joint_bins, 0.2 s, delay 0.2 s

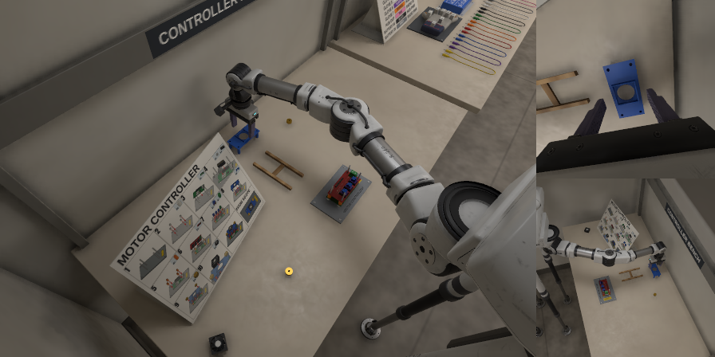R joints 24 87 -97 43 -87 83 -82, 931 -32 76, 0 0 -100, 98 19 0, 72. Torso joints 685. Base. Camera 291 412 900, 42 -38 -83, -64 -77 2

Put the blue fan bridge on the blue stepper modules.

127 126 127 127 127 127 127 166 128 128 128 128
